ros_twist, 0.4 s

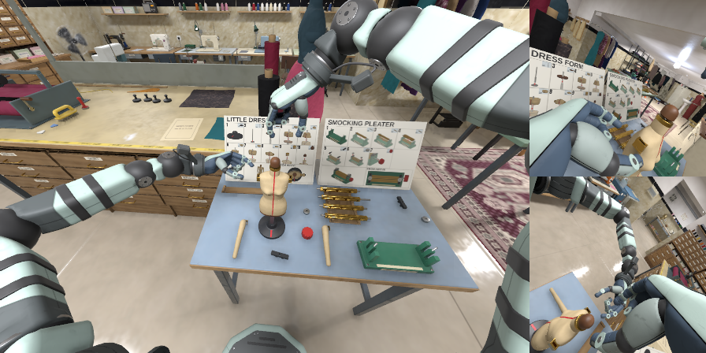R 483 -8 416, 1 0 -100, -14 99 0, 31, tips 13 8 105, 13 67 105, 5 37 62, -8 34 55. L 503 93 280, -36 -91 -22, -93 36 3, 28, tips 12 -11 104, 13 -68 105, 5 -36 62, -9 -34 56. Base. Head 5 44. Camera 136 8 620, 71 6 -70, 8 -100 0

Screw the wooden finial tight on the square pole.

right_twist: {linear: {x: 0.005, y: 0.034, z: -0.117}, angular: {x: 0.01, y: 0.00, z: 0.10}}
right_gripper: {position: 0.027}
right_thumb: {thumb_x: 0.000, thumb_y: 0.000, thumb_z: 0.000}
right_index: {index_x: -0.001, index_y: -0.004, index_z: 0.000}
right_middle: {middle_x: 0.000, middle_y: 0.000, middle_z: 0.000}
right_ring: {ring_x: 0.000, ring_y: 0.000, ring_z: 0.000}
left_twist: {linear: {x: -0.032, y: -0.017, z: -0.156}, angular: {x: 0.47, y: -0.15, z: 0.42}}
left_gripper: {position: 0.028}
left_thumb: {thumb_x: 0.000, thumb_y: 0.000, thumb_z: 0.000}
left_index: {index_x: 0.000, index_y: 0.000, index_z: 0.000}
left_middle: {middle_x: 0.000, middle_y: 0.000, middle_z: 0.000}
left_ring: {ring_x: 0.000, ring_y: 0.000, ring_z: 0.000}
cmd_vel: {linear: {x: 0.000, y: 0.000}, angular: {z: 0.000}}
head: {pan: 0.00, tilt: 0.00}
